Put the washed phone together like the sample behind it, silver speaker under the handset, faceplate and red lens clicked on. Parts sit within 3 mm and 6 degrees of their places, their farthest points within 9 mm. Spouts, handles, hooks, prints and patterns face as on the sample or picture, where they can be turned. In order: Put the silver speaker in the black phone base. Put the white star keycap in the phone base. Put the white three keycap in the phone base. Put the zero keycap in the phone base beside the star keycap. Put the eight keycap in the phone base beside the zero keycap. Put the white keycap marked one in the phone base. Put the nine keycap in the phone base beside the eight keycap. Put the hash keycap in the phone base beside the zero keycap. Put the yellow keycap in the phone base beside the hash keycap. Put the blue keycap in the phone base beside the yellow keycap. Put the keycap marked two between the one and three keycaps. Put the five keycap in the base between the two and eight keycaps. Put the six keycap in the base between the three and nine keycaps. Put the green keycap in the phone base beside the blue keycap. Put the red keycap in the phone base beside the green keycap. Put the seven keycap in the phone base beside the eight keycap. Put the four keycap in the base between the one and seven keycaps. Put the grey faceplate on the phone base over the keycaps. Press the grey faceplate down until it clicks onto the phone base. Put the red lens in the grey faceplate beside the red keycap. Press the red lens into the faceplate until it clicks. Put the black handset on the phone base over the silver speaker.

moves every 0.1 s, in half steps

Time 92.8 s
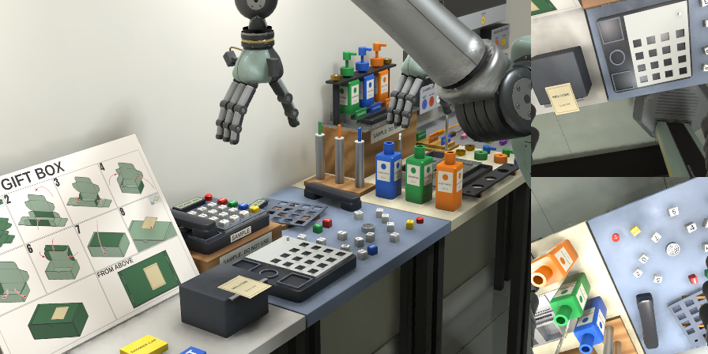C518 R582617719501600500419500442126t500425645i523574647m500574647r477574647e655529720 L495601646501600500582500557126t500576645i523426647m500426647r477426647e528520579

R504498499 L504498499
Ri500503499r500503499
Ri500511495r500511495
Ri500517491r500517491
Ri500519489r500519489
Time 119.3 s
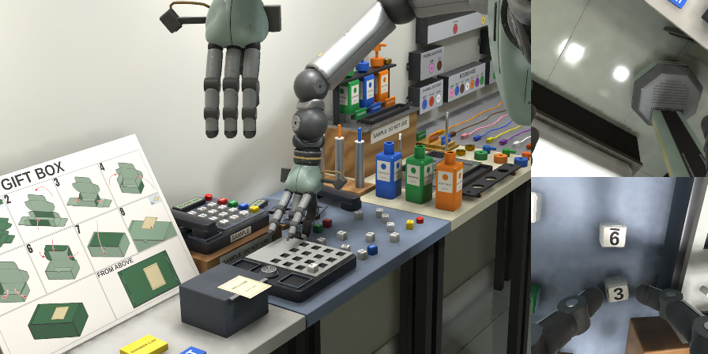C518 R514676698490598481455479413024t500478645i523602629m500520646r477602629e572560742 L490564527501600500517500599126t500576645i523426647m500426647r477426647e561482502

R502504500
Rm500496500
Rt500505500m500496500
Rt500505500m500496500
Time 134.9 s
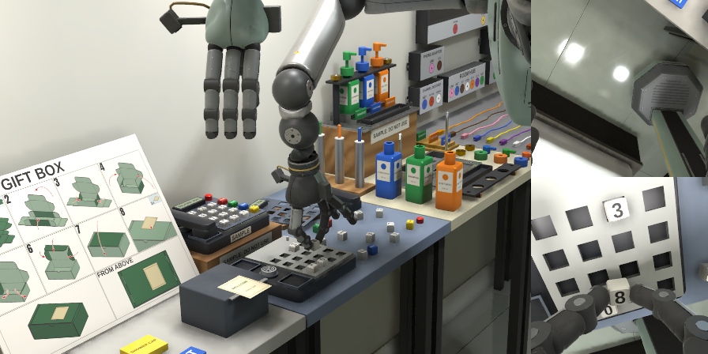C518 R517663656510599511567486573014t500483645i523593636m500515647r477594636e538550704 L490564527501600500517500599126t500576645i523426647m500426647r477426647e561482502

R484510477499468502500
R494506493499486502500
hold
R502498501
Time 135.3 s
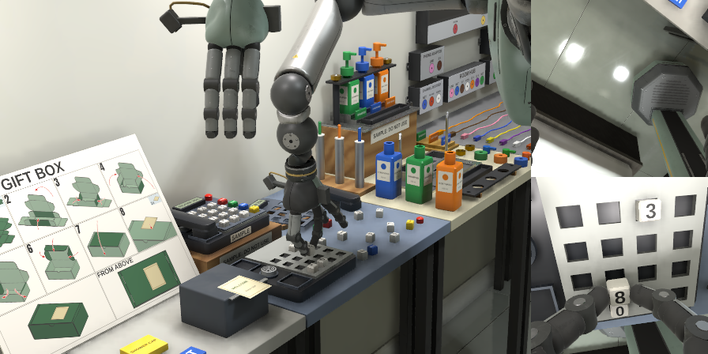C518 R516665654508599511560486579014t500483645i523593636m500515647r477594636e536551700 L490564527501600500517500599126t500576645i523426647m500426647r477426647e561482502

hold
hold
hold
R500510502500500498500
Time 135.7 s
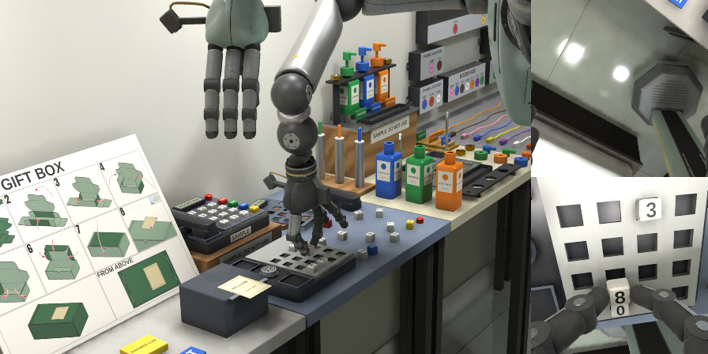C518 R516665654508599511560486579014t500483645i523593636m500515647r477594636e536551700 L490564527501600500517499599126t500576645i523426647m500426647r477426647e561482502

R501518504501502498500
R502518501
R502514501
R502510501
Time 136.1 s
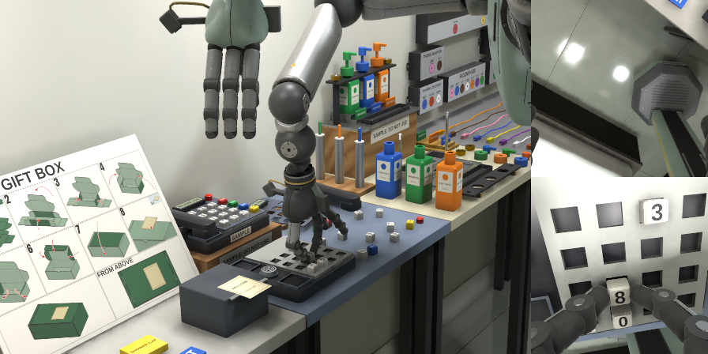C518 R516669654509599512560485578014t500483645i523593636m500515647r477594636e536553699 L490564527501600500517500599126t500576645i523426647m500426647r477426647e561482502

R502506501
hold
R502500501
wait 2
R502500501t500502499m500497499
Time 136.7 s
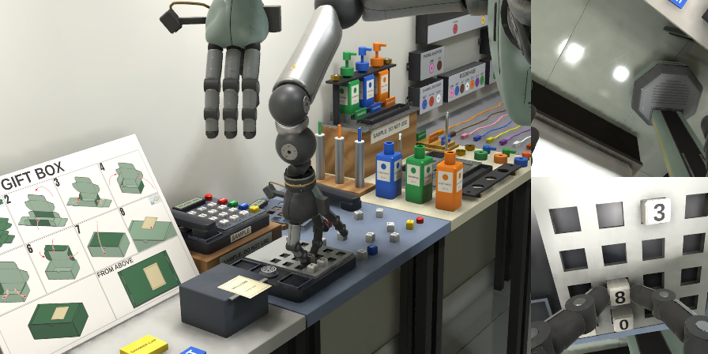C518 R516669654509599512560485578014t500483645i523593636m500515647r477594636e536554698 L490564527501600500517500599126t500576645i523426647m500426647r477426647e561482502

Rt500499500m500499500
R503502503m500501500
hold
Rt500498500m500501499
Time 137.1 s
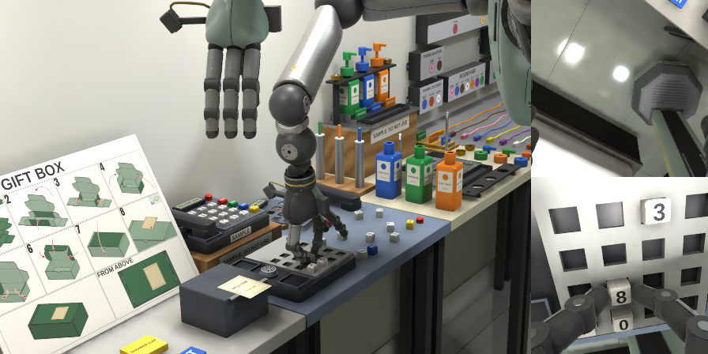C518 R516669654509599511560485578016t500483645i523593636m500517647r477594636e536554698 L490564527501600500517499599126t500576645i523426647m500426647r477426647e561482502

R503498503t500497500m500501499
R506482507t500495501m500503500
R510466518t500495500m500503500
R525460552498504500500t500497500i500504497m500502500r500504497
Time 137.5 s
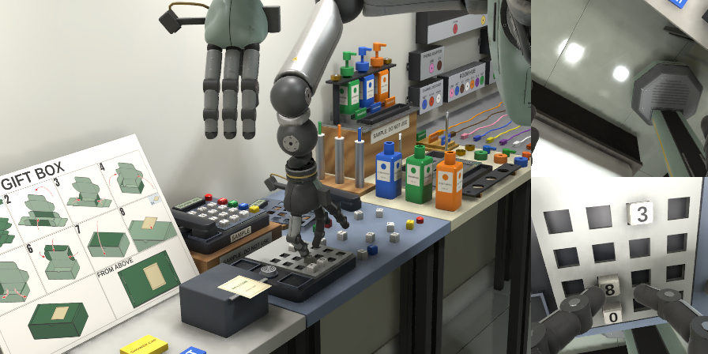C518 R516666656509599512560485578022t500480645i523593636m500519647r477593636e537552701 L490564527501600500517499599126t500576645i523426647m500426647r477426647e561482502

R539466587497508503500t500499500i500506495r500506495
R546478606497510503500i500507494r500507494
R551492609497510503500i500506496r500506495
R551504609497510503500e570490588
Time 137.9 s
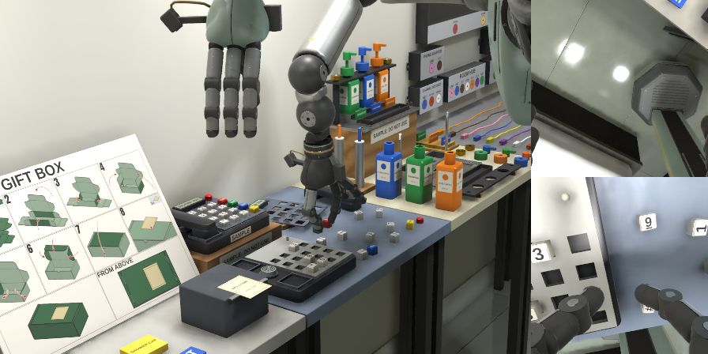C518 R527661680507599508567489574023t500478645i523601630m500520647r477601630e549547723 L490564527501600500517500599126t500576645i523426647m500426647r477426647e561482502

R548514608499510502500i500502498e583506587
R544526598499510502500r500501499e584522576
R541536585499508502500e571526555
R526538556i500501499
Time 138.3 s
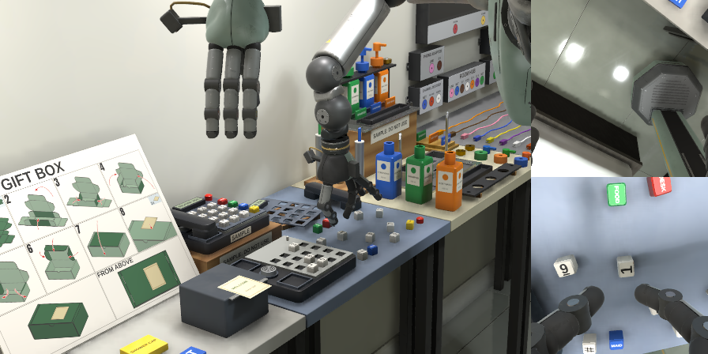C518 R536668700506600506571491569023t500479645i523602629m500520647r477602629e566550739 L490564527501600500517500599126t500576645i523426647m500426647r477426647e561482502

R512532524500502500500i500501500
R503516505
hold
hold
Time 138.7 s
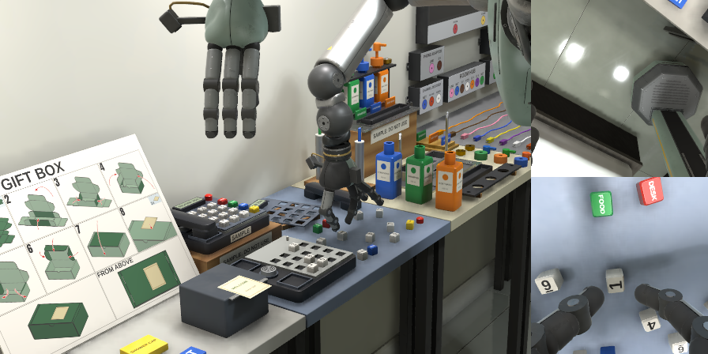C518 R536671701507600506572491569023t500479645i523603629m500520647r477602629e568552740 L490564527501600500517500599126t500576645i523426647m500426647r477426647e561482502

hold
hold
R502500500
hold
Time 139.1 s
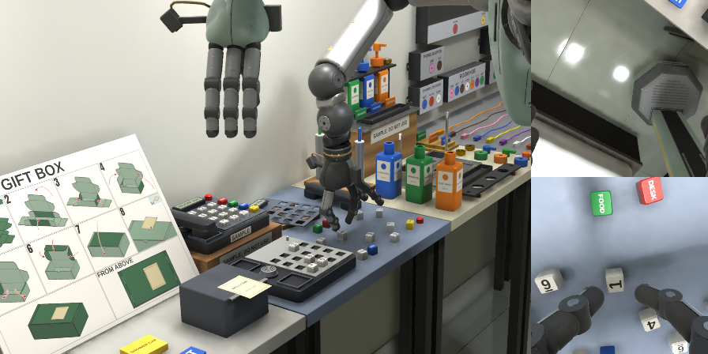C518 R536671701506600506572491569023t500479645i523603629m500520647r477602629e568552740 L490564527501600500517500599126t500576645i523426647m500426647r477426647e561482502

R501500498
hold
hold
hold
R500512500
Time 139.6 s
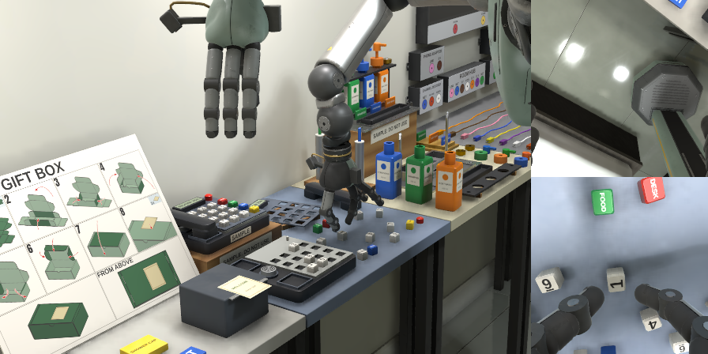C518 R536671701506600506572491569023t500479645i523603629m500520647r477602629e568552740 L490564527501600500517500599126t500576645i523426647m500426647r477426647e561482502

R500524500
R502524500
R502516500t500502500m500498500
R500510500t500506500m500495500
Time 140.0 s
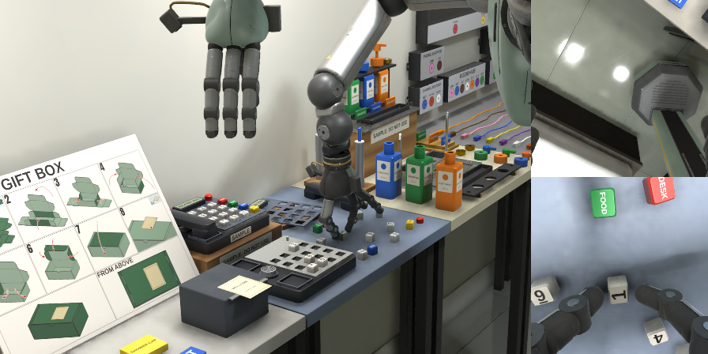C518 R536676701507600506572491569023t500479645i523603629m500520647r477602629e567555739 L490564527501600500517500599126t500576645i523426647m500426647r477426647e561482502

R502504500
Rt500506500m500495500
Rt500506500m500495500
Rt500501500m500499500
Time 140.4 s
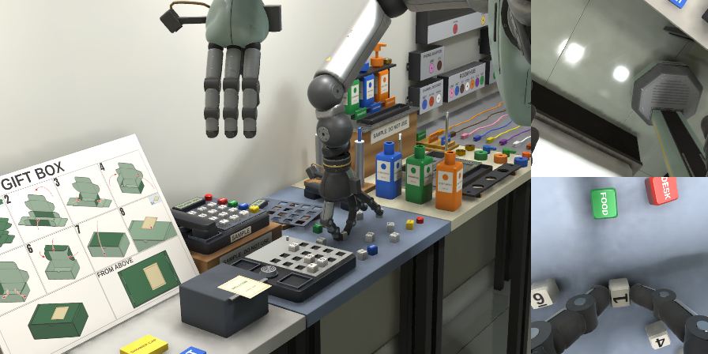C518 R536677701506600506572491569014t500484645i523603629m500515647r477602629e566555739 L490564527501600500517500599126t500576645i523426647m500426647r477426647e561482502

R502496500t500503499i500498501m500495498r500497502
R500480498i500497503r500496504
R494462493500506500500t500505498i500496503m500493498
R474448469500530500500i500494505r500496503
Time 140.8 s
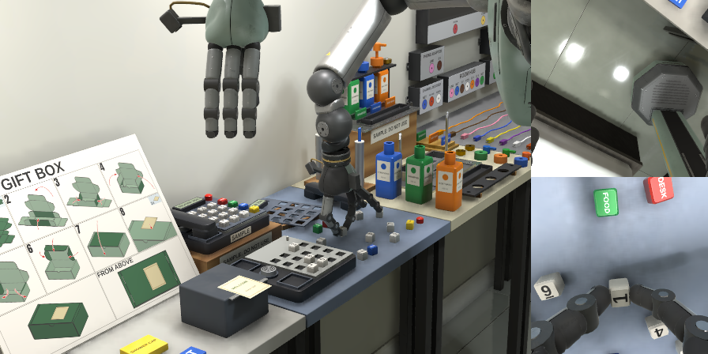C518 R535673700506600506573491568012t500485645i523600631m500515647r477600631e567553739 L490564527501600500517500599126t500576645i523426647m500426647r477426647e561482502

R456444445500552500500
R442456428500566500500i500495504m500494498
R436474423500570500500i500497502r500497503e442504448
R434486421500572500500e440510440
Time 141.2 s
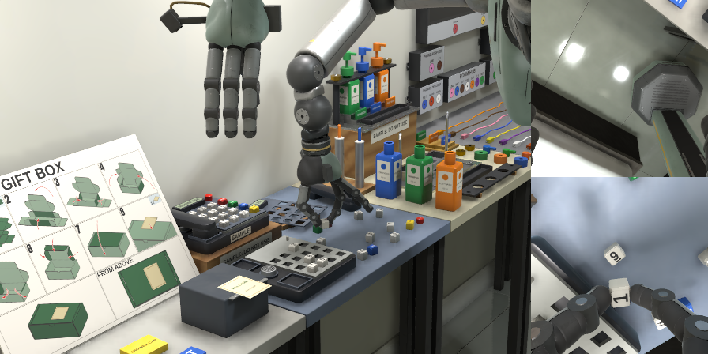C518 R523664686508600503596491528012t500485645i523594636m500515647r477596634e557552731 L490564527501600500517500599126t500576645i523426647m500426647r477426647e561482502

R436490423498574500500e447514441
R438494422498574500500t500504499r500500499e453524439
R437498425500574500500e456528435
R440502428500570500500e459526434
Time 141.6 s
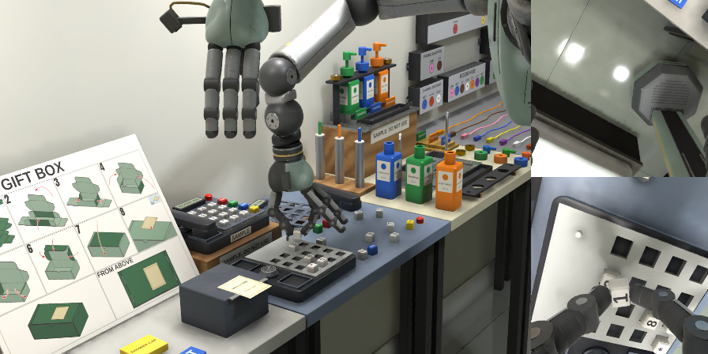C518 R509663669509600498596491473012t500485645i523593637m500515647r477593637e546557718 L490564527501600500517500599126t500576645i523426647m500426647r477426647e561482502

R445506433500564502500
R462508452500546502500
R479508472498528500500
R491504490498514500500
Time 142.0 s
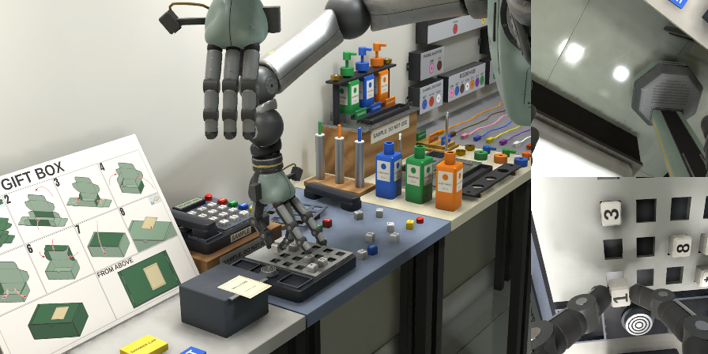C518 R499664657508600495580491441012t500485645i523593636m500515647r477591638e541561708 L490564527501600500517499599126t500576645i523426647m500426647r477426647e561482502

hold
hold
hold
hold
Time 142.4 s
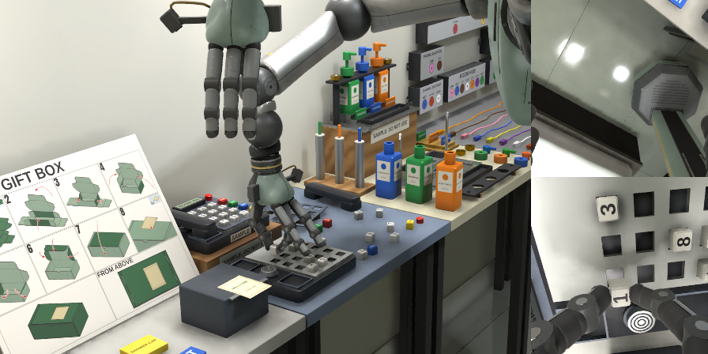C518 R499665657507600494579491440012t500485645i523593636m500515647r477591638e541561707 L490564527501600500517500599126t500576645i523426647m500426647r477426647e561482502

hold
R503498503
hold
hold
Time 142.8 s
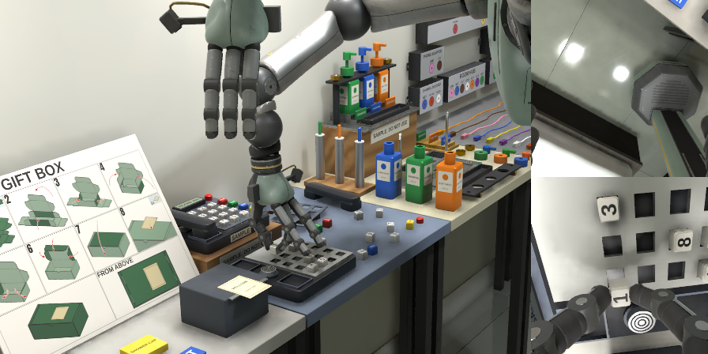C518 R499665657507600495579491440012t500485646i523593636m500515647r477591638e541561708 L490564527501600500517500599126t500576645i523426647m500426647r477426647e561482502

hold
R500508502502498500500
R501518504
R502518501
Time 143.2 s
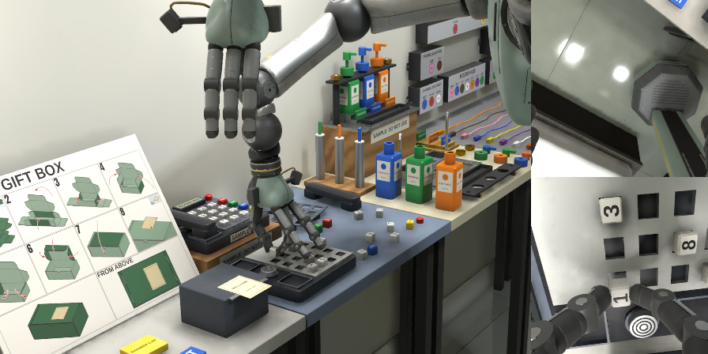C518 R499667657508600495580491440012t500485646i523593636m500515647r477591638e541562706 L490564527501600500517500599126t500576645i523426647m500426647r477426647e561482502

R502514501
R502510501
R502506501
R502502501500500500500
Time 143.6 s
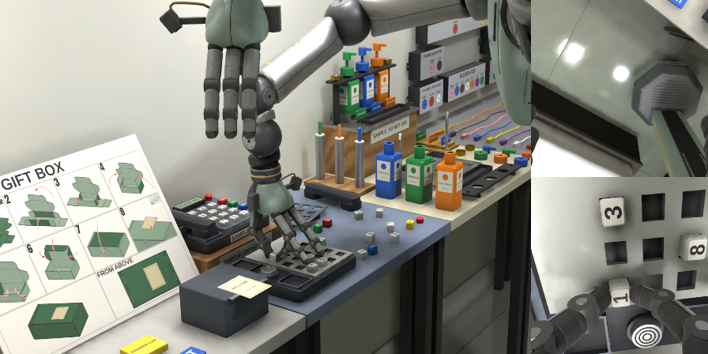C518 R499669657508600496580491440012t500485645i523593636m500515647r477591638e541564706 L490564527501600500517500599126t500576645i523426647m500426647r477426647e561482502

hold
hold
R502500501t500503499m500495499r500504497
Rt500501500m500498500r500502499
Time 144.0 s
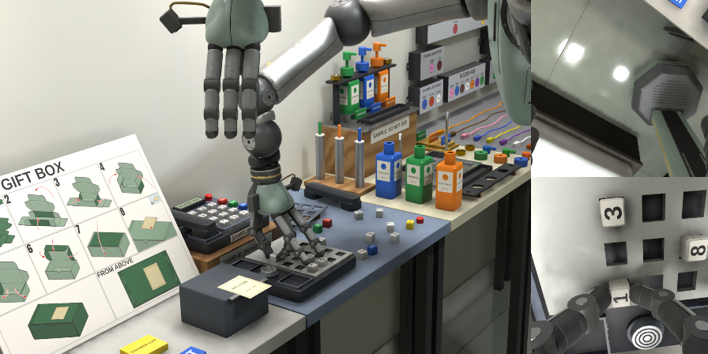C518 R499670657508600496580491440012t500485645i523593636m500515647r477591638e541564706 L490564527501600500517500599126t500576645i523426647m500426647r477426647e561482502

Rt500499500m500501500r500501500
hold
Rt500498500m500501499
R502498501t500498500
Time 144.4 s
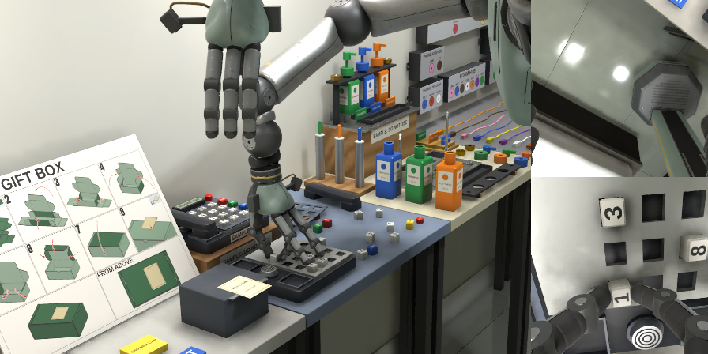C518 R499670657508600496580491440014t500484645i523593636m500517647r477591639e541564706 L490564527501600500517499599126t500576645i523426647m500426647r477426647e561482502

R506484509t500495500m500503500
R515470521t500497500m500501500
R539472552t500495500i500503498m500504500r500504497
R563484584i500506496m500502500r500506495
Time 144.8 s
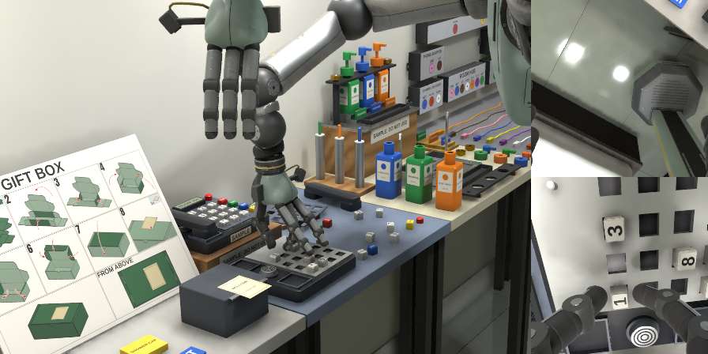C518 R503665663508600496580491440020t500481645i523594636m500518647r477591639e544561713 L490564526501600500517499599126t500576645i523426647m500426647r477426647e561482502

R573496600t500498500i500507494r500505496
R573508598498500500500i500506495
R569520590498502500500r500510491e569494572
R560524580
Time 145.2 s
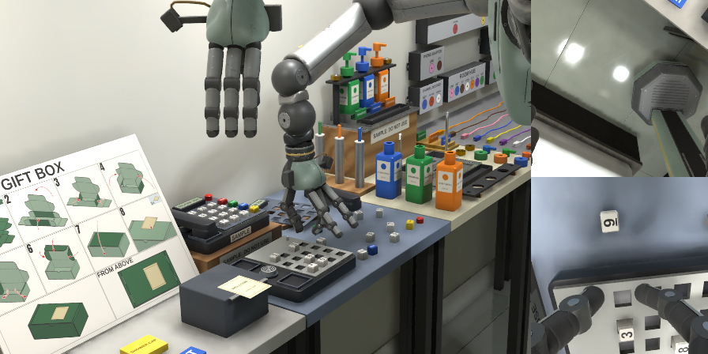C518 R518667684507600495579491440023t500479645i523601630m500520647r477593637e559560732 L490564527501600500517500599126t500576645i523426647m500426647r477426647e561482502

R543522558i500501499
R526520533r500506495
R512510514r500506495
Rr500503498
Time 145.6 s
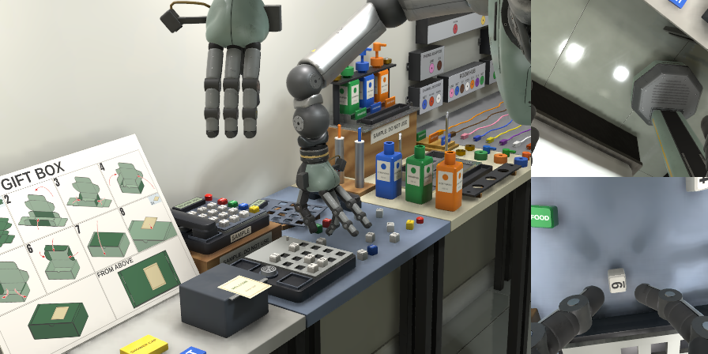C518 R524671692507600494579491440023t500479645i523602630m500520647r477600632e566560737 L490564527501600500517500599126t500576645i523426647m500426647r477426647e561482502

R502498500r500503497
hold
hold
hold
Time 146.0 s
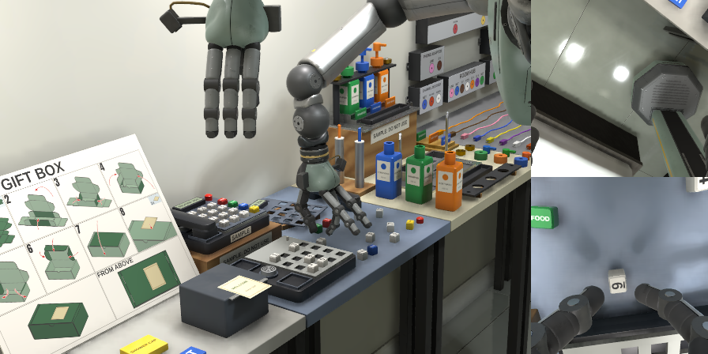C518 R524671692507600495579491440023t500479645i523602629m500520647r477602630e566560737 L490564527501600500517500599126t500576645i523426647m500426647r477426647e561482502

R500512500500498502500
R500524498
R501526498500498500500
R502518500t500503500m500497500
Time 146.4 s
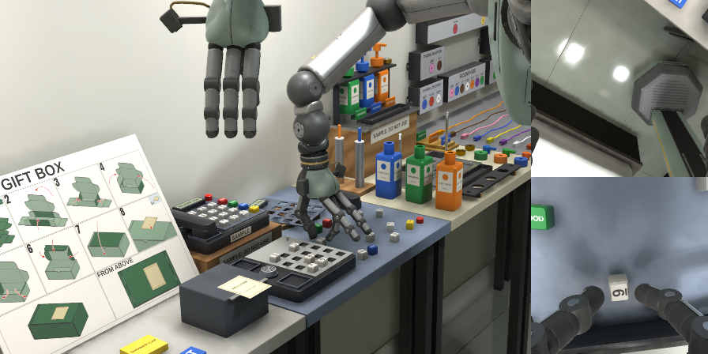C518 R524675692507600495580491441023t500479645i523602629m500520647r477602629e565562736 L490564527501600500517500599126t500576645i523426647m500426647r477426647e561482502

R502510500t500506500m500494500
R502504500
Rt500506499m500494499
Rt500506499m500494499
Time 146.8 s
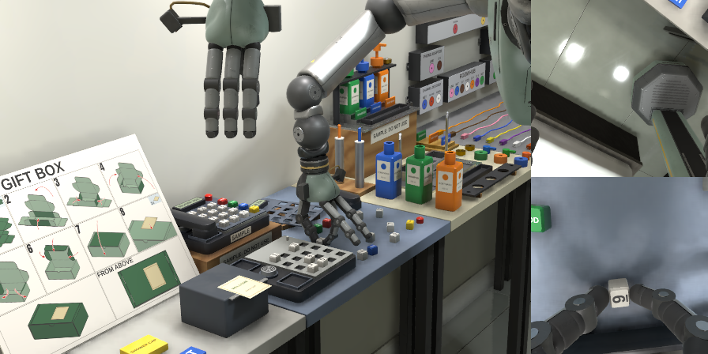C518 R524677692507600495580491441014t500483645i523602629m500515647r477602629e565563736 L490564527501600500517500599126t500576645i523426647m500426647r477426647e561482502

Rt500503499m500496499
R502496500t500503499i500496503m500495498r500496503
R502482500i500494505r500495505
R501466494r500495504
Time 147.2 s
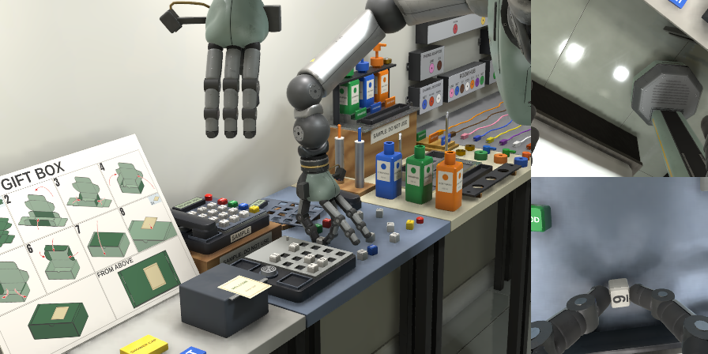C518 R524675692507600495580491441012t500484645i523599632m500514647r477600631e565563736 L490564527501600500517500599126t500576645i523426647m500426647r477426647e561482502

R498448467i500496503r500495504
R496442439i500496503r500496503
R493452417r500497503
R490468408500502500500e445498451
